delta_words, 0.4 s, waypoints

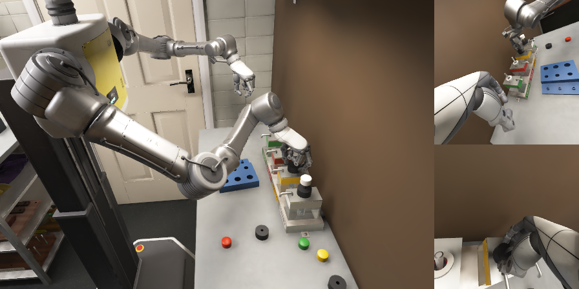R 228 611 736, -1 100 1, 81 1 -58, 36, tips 14 24 134, 26 76 135, 6 76 135, -11 44 62. L 82 516 1117, 0 100 0, -73 1 68, 6, tips 17 -34 123, 18 -67 124, 7 -46 80, -11 -43 71. Base. Camera 1615, -4 57 82, 100 7 0

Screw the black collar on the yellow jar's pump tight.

R right 2 down 1 away 1 tipnear 1 cw 39 open 1t500499500i500501500m500501500r500500499 L right 0 cw 1 close 1t500500500i500500500m500499499r500499500 B500500500
